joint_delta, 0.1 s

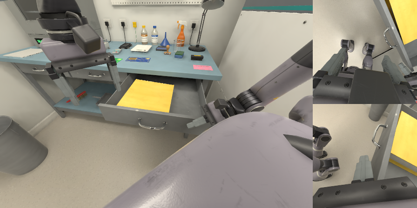R joints -6 137 -54 141 -127 -34 -17, 263 -310 838, 45 62 -64, 89 -25 38, 0. L joints 120 -2 -91 71 -61 98 -106, 401 -47 1032, 0 0 -100, 0 -100 0, 94. Torso joints 264. Camera 127 -47 1195, 61 -42 -67, -56 -83 0

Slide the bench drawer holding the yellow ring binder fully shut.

R518475491514567581484500
